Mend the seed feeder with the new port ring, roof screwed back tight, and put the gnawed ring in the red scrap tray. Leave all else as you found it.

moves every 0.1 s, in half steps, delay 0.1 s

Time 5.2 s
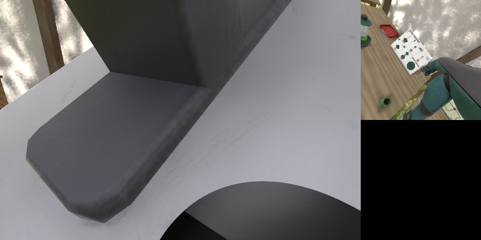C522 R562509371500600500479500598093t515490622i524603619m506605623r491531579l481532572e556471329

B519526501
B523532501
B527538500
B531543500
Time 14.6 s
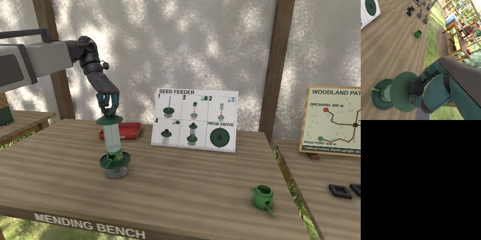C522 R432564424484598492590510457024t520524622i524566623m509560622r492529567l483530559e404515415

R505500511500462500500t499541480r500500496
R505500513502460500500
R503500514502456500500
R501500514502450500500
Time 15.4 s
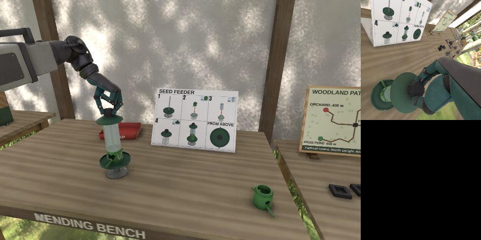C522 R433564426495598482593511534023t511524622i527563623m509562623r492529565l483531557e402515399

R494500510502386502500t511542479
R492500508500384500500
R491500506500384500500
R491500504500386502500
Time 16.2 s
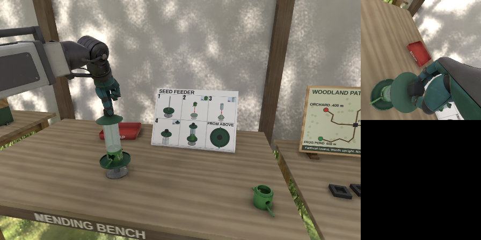C522 R432564428518598496463510592024t513524622i526564623m509561623r492529565l483531557e420515385

R490500494498384500500
R492502492496384501500
R494502491496396501500
R498500490496418501500t510543478i494478492l501500500
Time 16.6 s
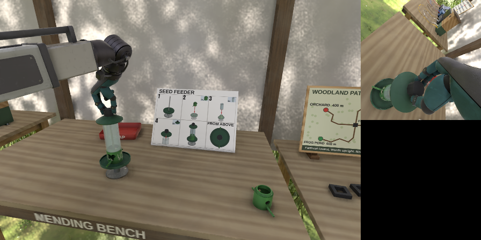C522 R431564428515598511406511532024t515524622i526564623m508561622r492529564l483531557e434514396

R498500492496446501500t505524492i497489497m498490495r500500499
Rt499500500i501500500m500501500r500500501l500500501
Rt498500500i502500500r500500501l500500501
Rt499499500i501500500m501501500r499500500
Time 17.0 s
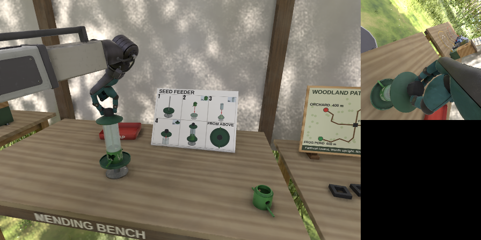C522 R431564427510598515401510500027t515522623i526565623m508562623r492529565l483531557e438514404

Ri500501500r500500499
Rt501500500m500501500
Rt501497499i500505500m500504499r501500500
Rt502497499i499508500m500510499r500500504l500500502
Rt502496499i498511500m498514499r499502509l500501509
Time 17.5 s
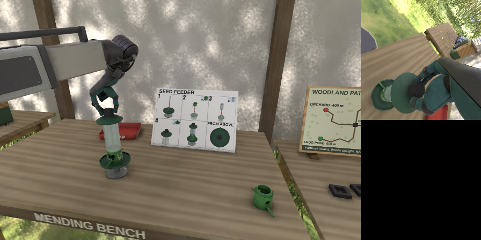C522 R431564427510598514401510501033t514519622i526569623m509566623r492529565l482531557e438514404

Rt501498500m498510500l500500506
Rt499500500i499504500m498504501r499502508l500501507
R498500502500504500500t499501500i499500500r500501503l500501504
R498500502500508500500r500501503l500502506
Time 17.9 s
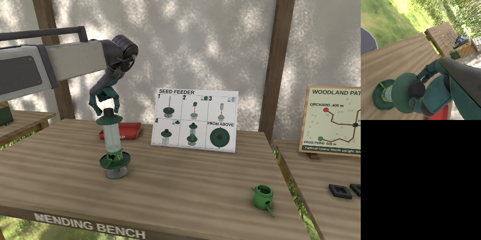C522 R431564426511598514401511501046t515517622i524578623m507577623r491531575l482531565e438514403

R498500502500524500500t500501500l500501505
R499500504500546500500r500500502l500501502
R499500504500572500500l500500502
R499500506500596500500
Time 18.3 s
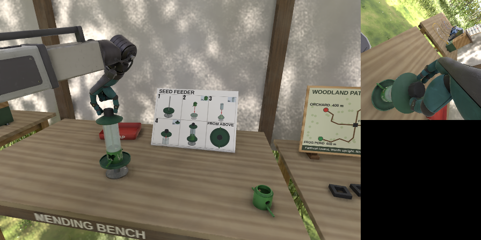C522 R431564427514598511404510526044t515518622i524577623m506577623r491531578l482532569e435515397

R499500506500608500500
R501500506502608500500
R501500506502610498500r500500499
R501500506502610498500
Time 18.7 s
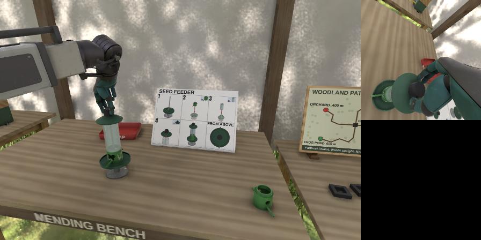C522 R431564427517599499442511581044t515518622i524577623m506577623r491531579l482532570e427515388

R501500506502610498500
R503500505502610498500
R503500503502610498500
R505500503502608498500
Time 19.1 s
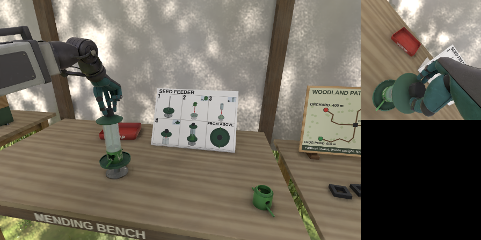C522 R432564427509599486530511595044t515518622i524577623m506577623r491531579l482532570e409515387

R504500501500610498500
R504500501498610498500
R504500501498610498500
R504500499498610498500i500498500m500499500
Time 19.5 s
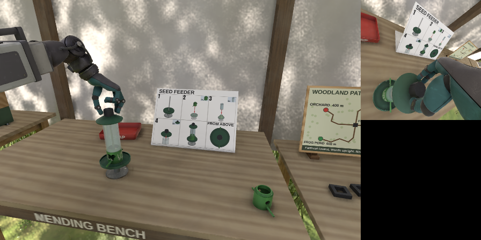C522 R433564427496599484589511543044t515518622i524577623m506577623r491531579l482532570e402515399

R502500498498610498500t500504500i500495500m500495500
R502500498498610498500t500507500i500494500m500494500
R502500498498596498500t500510500i500494500m500494500
R500500498496576499500t500504500i500494500m500494500
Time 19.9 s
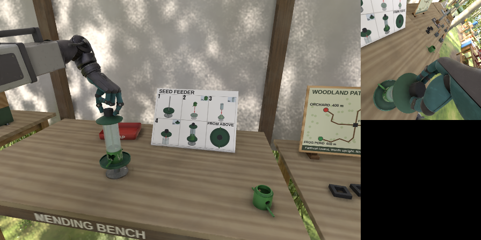C522 R433564426485599492593511465035t515522622i524572623m506572623r491531579l482532570e405514415

R500500498496546501500t501502499i500498499m500498499
R502500500498518500500t503512497i499494499m500494498r500499497l501500498
R500500502498504500500t504525491i499488497m499489495r500499496l501499496
R500500502t505537483i498482495m499483493r500499496l502499496
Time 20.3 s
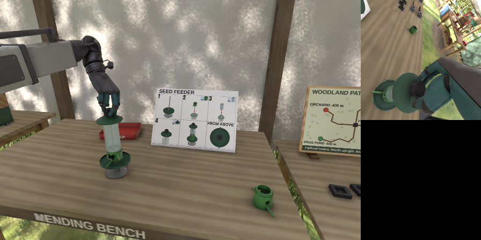C522 R433564426484599496580511441030t514523622i523568623m506568622r491531578l482532570e407514419

Rt505537482i498482494r500499496l502499496
R502500502500482500500t506538482i497480494m500482493r500499496l501500496
R503500503500456500500t505536483m500483493r500499496l501499496
R501500506500428500500t505534485i498482495m499485494r500499496l501499496
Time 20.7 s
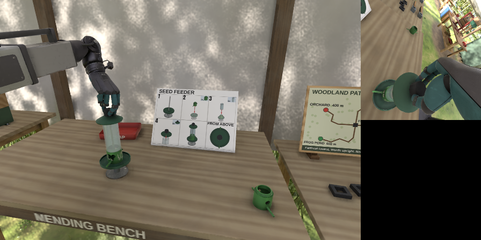C522 R432564426484599494583510445025t514525621i523566622m506566622r491530574l484531564e406515419

R500500508500404500500t504530488i498485496m499487495r500499496l501500496
R500500508500392500500t503525491i499488497m499490496r500499496
R498500509500388500500t503520493i499491498m500493497r500499496
R497500507502388500500t502517495i499493498m500495498r500499496l500500498
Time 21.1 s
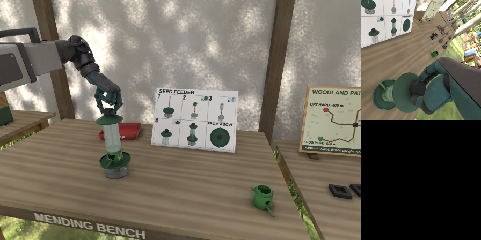C522 R433564427492598484598511516026t514525622i523566623m506565622r492529569l484531559e401515402

R497500507502388500500t502515496i499494499m501496499r500500496
R495500507502388500500
R495500505502388500500t502521494i499491498m500494498r500500497
R495500503502388500500t502524492i499490498m500493497r500500497
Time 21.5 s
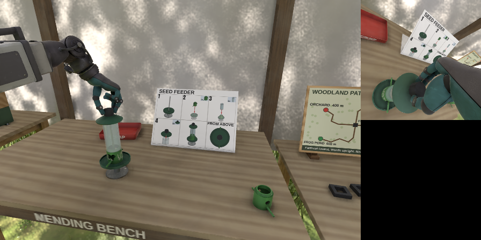C522 R432564427504598482562511578027t514523622i523566623m506565622r492528566l484530557e405515390

R495500503500388502500i499491498
R495500503500388502500
R497500503500388502500t502523493m500494498r500501498
R496500501500388502500
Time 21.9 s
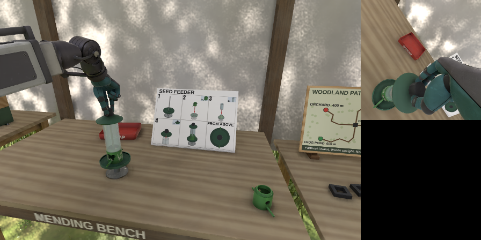C522 R432564427516598491485511598027t515523622i523565623m506565622r492528565l484530556e418515385

R496500501500388502500
R496500501498388502500t500522493
R498502500498388502500
R498502500498402502500
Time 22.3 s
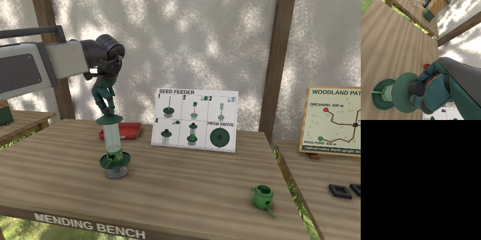C522 R431564427518598507417511555027t516523622i523565623m506565622r492529565l484530556e432514392

R498500500498422502500t499519494i499493498m500496498
R498500502496452501500t499509498i500497499m500498499r500500499
Rt500499500i500499500m500499500r500500501l501500500
R497500505498506500500i499500500m499500500r499500500l501500500
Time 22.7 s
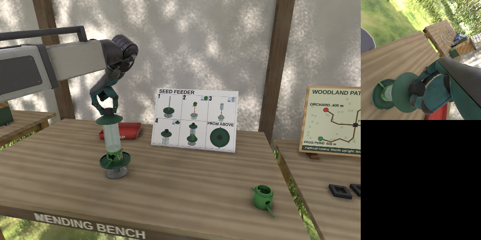C522 R431564427511598514401511501028t516523622i524567623m507565622r492529565l483530556e438514404

R497500505500522500500t499499500i499500500m500501500r500500499l499500500
R497502505500544500500t499500500i500501500r500500499l499500500
R499500504500566500500t500499500i500502500m500503500
R499500504500588500500t500495499i500507500m500507500r500500502l500500502
